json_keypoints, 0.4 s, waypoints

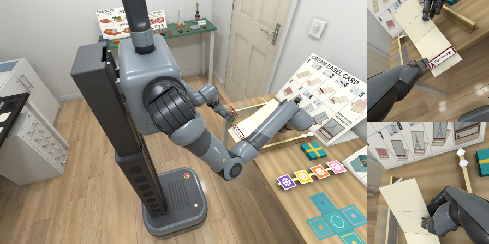R 577 -43 81, -37 80 -46, 68 -10 -73, 0, tips 17 39 123, 24 52 124, 6 50 124, -13 41 58. L 339 60 47, -27 -3 -96, -95 -13 28, 28, tips 58 -103 74, 33 -143 96, 6 -153 101, -22 -144 97. Base. Camera 37 -568 778, 13 68 -72, 96 -26 -8
{"right": {"points": [622.3, -139.5, 136.3, 570.6, -42.2, 87.8, 584.2, -44.2, 73.3], "thumb": [16.6, 39.3, 123.0], "index": [23.9, 51.7, 124.1], "middle": [5.6, 50.2, 124.2], "ring": [-13.4, 41.0, 57.7]}, "left": {"points": [371.9, 64.4, 162.5, 316.1, 57.2, 53.9, 361.8, 63.5, 40.6], "thumb": [58.3, -103.2, 74.0], "index": [33.3, -142.7, 96.3], "middle": [5.6, -152.7, 101.5], "ring": [-21.9, -144.2, 96.6]}, "base": [0.0, 0.0, 0.000]}

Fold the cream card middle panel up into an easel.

{"right": {"points": [631.6, -144.4, 137.7, 597.1, -44.4, 80.2, 614.2, -46.6, 69.6], "thumb": [19.6, 56.3, 116.0], "index": [22.9, 43.5, 120.9], "middle": [5.6, 41.2, 119.4], "ring": [-13.4, 42.6, 56.2]}, "left": {"points": [436.5, 156.7, 185.5, 376.7, 132.1, 81.7, 419.5, 144.7, 65.0], "thumb": [58.7, -102.9, 74.2], "index": [32.8, -142.7, 96.0], "middle": [5.6, -152.3, 101.9], "ring": [-21.9, -144.8, 96.0]}}
